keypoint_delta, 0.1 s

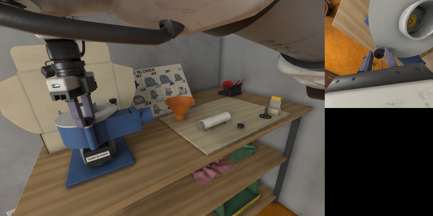R -223 158 365, 1 100 -1, 13 0 99, 34. Base. Camera 362, -3 36 93, 100 9 0

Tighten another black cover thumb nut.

R500500500525500502477500498 B500500500
